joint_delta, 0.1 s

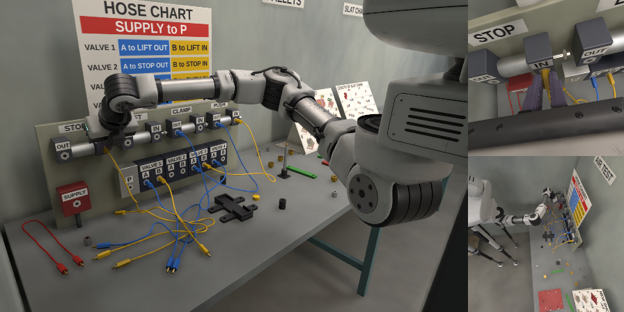R joints 24 107 -90 96 -116 76 78, 873 222 237, 70 0 -72, 0 -100 -1, 12. Torso joints 611. Base. Camera 100 467 504, 69 -63 -36, -67 -74 2

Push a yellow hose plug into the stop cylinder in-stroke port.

R503501502506501502502515
